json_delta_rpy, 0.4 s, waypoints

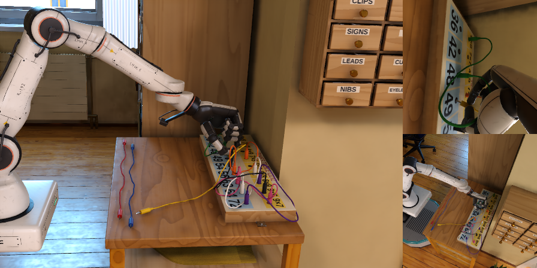R 745 158 841, 47 -54 -70, 76 65 0, 0, tips 25 54 154, 28 79 157, 9 64 89, -14 61 79, -31 59 72. Base. Camera 454 -1250 1438, 12 93 -35, 99 -11 5

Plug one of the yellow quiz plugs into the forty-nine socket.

{"arm": {"position": {"x": -7.7, "y": 7.1, "z": -3.1}, "rotation": {"roll": -0.1, "pitch": 0.0, "yaw": 0.0}, "grip": 0.01, "thumb": {"thumb_x": 2.2, "thumb_y": 12.9, "thumb_z": -6.1}, "index": {"index_x": 1.3, "index_y": -13.1, "index_z": -7.4}, "middle": {"middle_x": 0.0, "middle_y": 0.0, "middle_z": -0.1}, "ring": {"ring_x": -0.6, "ring_y": -0.1, "ring_z": -0.5}, "little": {"little_x": 0.7, "little_y": -0.5, "little_z": 0.6}}, "base": {"forward": -0.2, "left": 0.0, "turn_left": 0.0}}
